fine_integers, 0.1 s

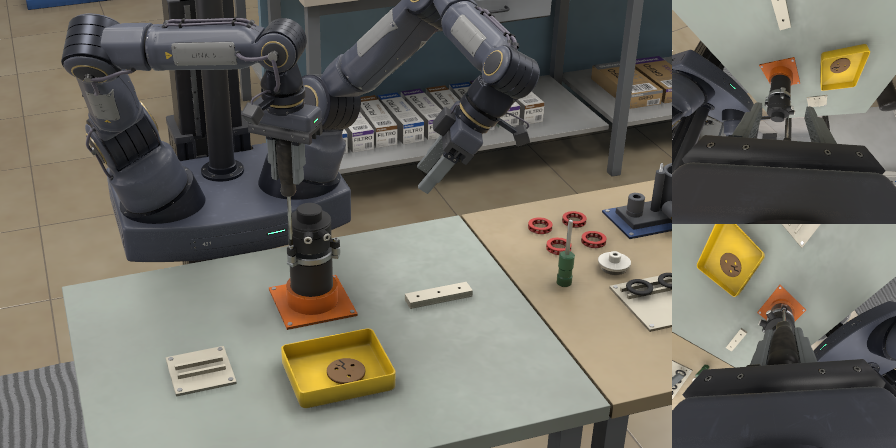R 432 26 285, 0 0 -100, -68 -73 0, 29. L 486 250 270, -19 -54 -82, 94 -34 0, 61. Base. Camera 1968 -352 1146, -82 24 -52, 30 95 -2
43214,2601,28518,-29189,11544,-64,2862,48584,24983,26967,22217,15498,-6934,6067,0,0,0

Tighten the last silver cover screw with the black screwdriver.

43245,2626,28164,-25622,18166,-59,1860,48602,24991,26961,22214,15497,-6937,6067,-13,2,1
